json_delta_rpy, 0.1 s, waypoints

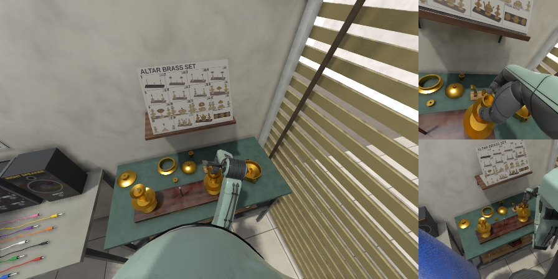R 525 -134 277, 15 31 -94, 90 -44 0, 24, tips 20 27 148, 19 86 150, 8 53 90, -13 48 80. Base. Head -12 46. Camera 109 -18 937, 67 -15 -72, -21 -98 0

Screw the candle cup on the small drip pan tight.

{"arm": {"position": {"x": -3.4, "y": -2.8, "z": -0.5}, "rotation": {"roll": 0.1, "pitch": 0.4, "yaw": 15.8}, "thumb": {"thumb_x": 0.1, "thumb_y": 0.6, "thumb_z": 0.1}, "index": {"index_x": 0.1, "index_y": -0.6, "index_z": 0.1}, "middle": {"middle_x": 0.0, "middle_y": 0.0, "middle_z": 0.1}, "ring": {"ring_x": 0.0, "ring_y": 0.2, "ring_z": -0.8}}, "base": {"forward": 0.2, "left": 0.0, "turn_left": 0.0}}
